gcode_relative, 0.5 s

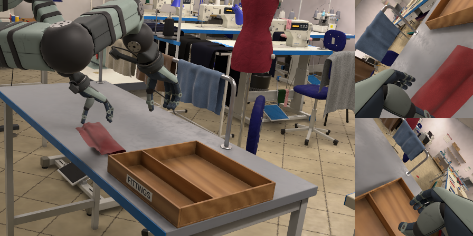R 477 -345 1036, 0 1 -100, 99 13 0, 38, tips 12 14 104, 18 65 105, 3 65 105, -11 66 102. L 497 19 883, 0 -1 -100, -98 18 -1, 76, tips 13 5 105, 18 -84 106, 3 -84 105, -11 -84 102. Base. Camera -175 -1245 1354, 59 75 -30, 80 -60 9

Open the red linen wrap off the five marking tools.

T1 G91 G1 X0.0 Y0.0 Z0.0 A0.0 B0.0 C0.0 S37.9
T2 G91 G1 X2.5 Y-22.3 Z-32.4 A0.1 B0.4 C0.0 S80.6
T2 M100 (thumb) -0.1 4.4 -0.9
T2 M100 (index) 0.0 -4.5 -1.0
T2 M100 (middle) 0.0 -3.3 0.0
T2 M100 (ring) 0.0 -3.3 0.0
